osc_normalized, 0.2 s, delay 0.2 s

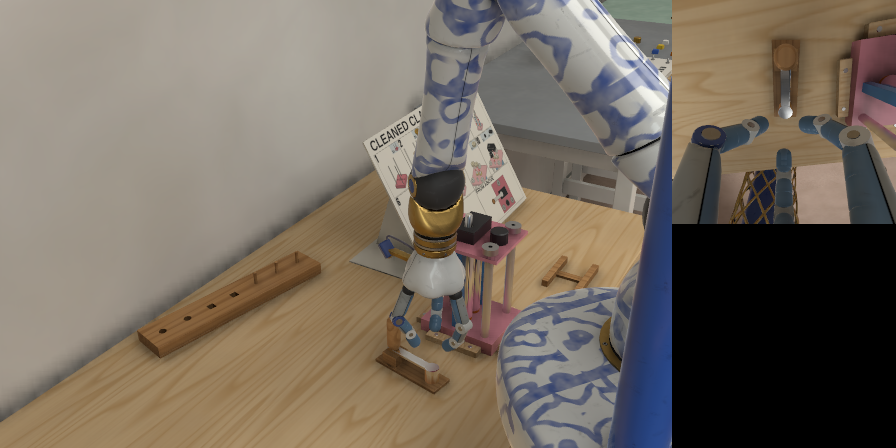R 357 151 95, -1 1 -100, -8 -100 -1, 39, tips 0 -27 147, 24 13 146, -24 14 146. Base. Camera -447 560 785, 83 -28 -48, -34 -94 -5

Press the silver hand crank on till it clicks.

[0.006, 0.002, -0.146, 0.000, 0.000, 0.000, 0.46, 0.000, 0.000, 0.000, 0.000, 0.000, 0.000, 0.000, 0.000, 0.000, 0.000, 0.000, 0.000]
